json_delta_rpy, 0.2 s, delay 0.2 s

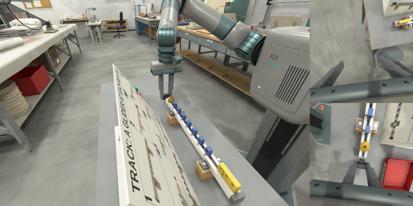R 507 -197 59, 0 0 -100, 100 5 0, 31. L 348 493 239, 0 0 -100, 0 -100 0, 128. Base. Camera 686 382 416, -18 -82 -55, -97 23 -3

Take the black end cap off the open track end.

{"right": {"position": {"x": 6.6, "y": -35.6, "z": -8.0}, "rotation": {"roll": 0.1, "pitch": 0.1, "yaw": 0.1}, "grip": 0.00}, "left": {"position": {"x": 0.1, "y": -0.8, "z": 0.3}}}
